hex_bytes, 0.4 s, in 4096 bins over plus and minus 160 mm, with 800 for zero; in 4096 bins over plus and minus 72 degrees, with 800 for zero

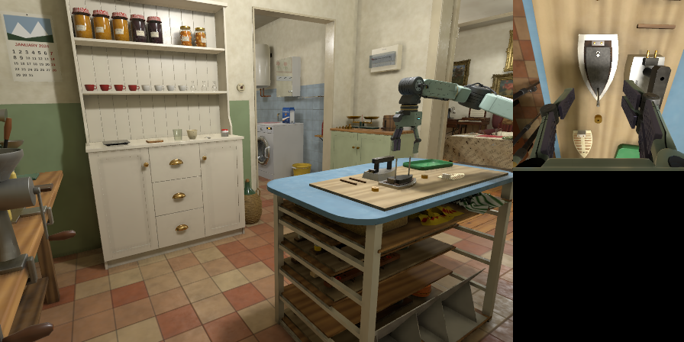R 606 187 1197, 0 100 0, -51 0 86, 72. Base. Camera 1129, -1 22 98, 100 3 0

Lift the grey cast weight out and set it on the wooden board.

8097FC9C68008008007AA800800800
